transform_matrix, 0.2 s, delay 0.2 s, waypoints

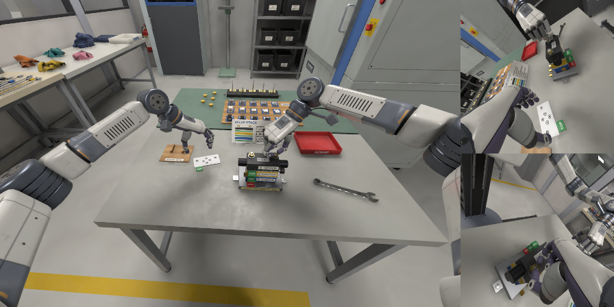R 555 -173 124, 1 0 -100, -38 93 -1, 5, tips 19 32 106, 18 60 108, 6 45 64, -10 42 57, -22 41 52. L 621 94 110, 0 0 -100, -33 94 0, 70, tips 15 -4 125, 21 -90 126, 4 -90 125, -12 -90 122, -27 -91 109. Base. Head -2 43. Camera 132 -3 531, 73 -3 -68, -4 -100 0
right matrix: -0.925 -0.379 0.011 0.555 -0.379 0.925 -0.004 -0.173 -0.009 -0.008 -1.000 0.124; gripper: 0.005; thumb: 0.019 0.032 0.106; index: 0.018 0.060 0.108; middle: 0.006 0.045 0.064; ring: -0.010 0.042 0.057; little: -0.022 0.041 0.052
left matrix: -0.944 -0.331 -0.001 0.621 -0.331 0.944 0.001 0.094 0.000 0.002 -1.000 0.110; gripper: 0.070; thumb: 0.015 -0.004 0.125; index: 0.021 -0.090 0.126; middle: 0.004 -0.090 0.125; ring: -0.012 -0.090 0.122; little: -0.027 -0.091 0.109
base: 0.000 0.000 0.000
head: -0.043 0.749

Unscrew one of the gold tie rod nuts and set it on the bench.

right matrix: -0.249 -0.969 0.006 0.553 -0.969 0.249 -0.004 -0.172 0.003 -0.006 -1.000 0.123; gripper: 0.000; thumb: 0.018 0.037 0.103; index: 0.019 0.056 0.106; middle: 0.006 0.045 0.063; ring: -0.011 0.042 0.056; little: -0.021 0.041 0.051
left matrix: -0.944 -0.331 -0.002 0.622 -0.331 0.944 0.001 0.094 0.002 0.001 -1.000 0.111; thumb: 0.015 -0.004 0.124; middle: 0.004 -0.089 0.125
